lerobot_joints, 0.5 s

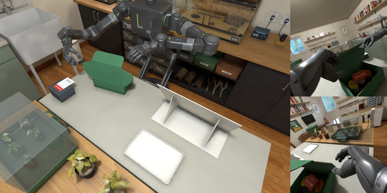R joints 55 34 -20 76 85 -69 25, 619 -194 989, -9 82 -57, 99 11 0, 25, tips 15 27 125, 24 66 125, 6 67 126, -10 40 66, -22 39 60. L joints 88 67 -89 142 11 -47 99, 448 109 1023, 47 -49 -73, -79 13 -59, 24, tips 15 -27 124, 21 -66 126, 4 -66 125, -12 -67 121, -28 -69 109. Torso joints 248. Base. Camera 1176 644 1660, -58 -34 -75, -52 86 1
{"right_j1.pos": 55.1, "right_j2.pos": 34.5, "right_j3.pos": -20.4, "right_j4.pos": 75.8, "right_j5.pos": 85.0, "right_j6.pos": -68.6, "right_j7.pos": 24.9, "right_grip.pos": 26, "right_thumb_x.pos": 15.2, "right_thumb_y.pos": 26.9, "right_thumb_z.pos": 124.6, "right_index_x.pos": 23.8, "right_index_y.pos": 66.1, "right_index_z.pos": 125.0, "right_middle_x.pos": 6.1, "right_middle_y.pos": 67.0, "right_middle_z.pos": 125.8, "right_ring_x.pos": -9.6, "right_ring_y.pos": 40.1, "right_ring_z.pos": 66.3, "right_little_x.pos": -21.6, "right_little_y.pos": 38.8, "right_little_z.pos": 59.9, "left_j1.pos": 88.3, "left_j2.pos": 66.9, "left_j3.pos": -89.3, "left_j4.pos": 141.7, "left_j5.pos": 11.3, "left_j6.pos": -47.3, "left_j7.pos": 98.8, "left_grip.pos": 25, "left_thumb_x.pos": 15.1, "left_thumb_y.pos": -27.1, "left_thumb_z.pos": 124.3, "left_index_x.pos": 20.9, "left_index_y.pos": -66.4, "left_index_z.pos": 125.8, "left_middle_x.pos": 4.1, "left_middle_y.pos": -66.4, "left_middle_z.pos": 125.3, "left_ring_x.pos": -12.1, "left_ring_y.pos": -67.1, "left_ring_z.pos": 121.4, "left_little_x.pos": -27.7, "left_little_y.pos": -69.3, "left_little_z.pos": 109.1, "t1.pos": 247.9, "forward.pos": 0.0, "left.pos": 0.0, "turn_left.pos": 0.0}

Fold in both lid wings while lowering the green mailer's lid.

{"right_j1.pos": 55.0, "right_j2.pos": 34.5, "right_j3.pos": -20.4, "right_j4.pos": 75.8, "right_j5.pos": 85.0, "right_j6.pos": -68.6, "right_j7.pos": 24.9, "right_grip.pos": 26, "right_thumb_x.pos": 15.3, "right_thumb_y.pos": 26.6, "right_thumb_z.pos": 124.7, "right_index_x.pos": 23.7, "right_index_y.pos": 66.2, "right_index_z.pos": 125.0, "right_middle_x.pos": 6.1, "right_middle_y.pos": 66.9, "right_middle_z.pos": 125.8, "right_ring_x.pos": -9.7, "right_ring_y.pos": 39.9, "right_ring_z.pos": 65.8, "right_little_x.pos": -21.3, "right_little_y.pos": 39.0, "right_little_z.pos": 59.2, "left_j1.pos": 74.0, "left_j2.pos": 66.7, "left_j3.pos": -69.9, "left_j4.pos": 132.9, "left_j5.pos": 31.2, "left_j6.pos": -46.7, "left_j7.pos": 91.0, "left_grip.pos": 25, "left_thumb_x.pos": 15.2, "left_thumb_y.pos": -26.9, "left_thumb_z.pos": 124.3, "left_index_x.pos": 20.9, "left_index_y.pos": -66.1, "left_index_z.pos": 126.0, "left_middle_x.pos": 4.1, "left_middle_y.pos": -66.6, "left_middle_z.pos": 124.9, "left_ring_x.pos": -12.1, "left_ring_y.pos": -67.0, "left_ring_z.pos": 121.4, "left_little_x.pos": -27.7, "left_little_y.pos": -69.1, "left_little_z.pos": 109.0, "t1.pos": 248.3, "forward.pos": -0.1, "left.pos": 0.0, "turn_left.pos": 0.0}
